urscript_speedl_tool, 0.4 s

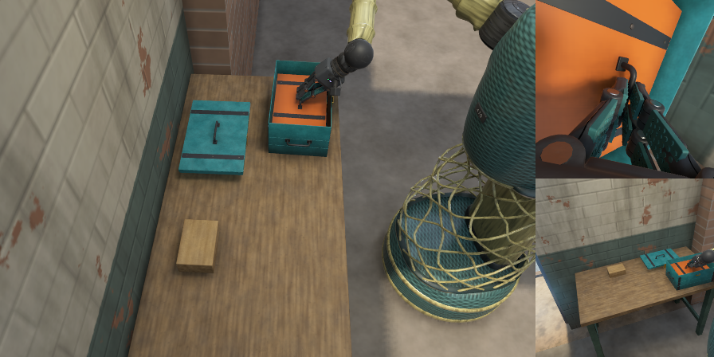R 112 1057 1126, -67 74 6, -73 -68 8, 6. Camera 1191, 0 81 59, 100 0 0

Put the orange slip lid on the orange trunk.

speedl(in_tool([0.001, -0.001, 0.003, 0.00, 0.00, 0.00]), a=5)
rq_move(215)
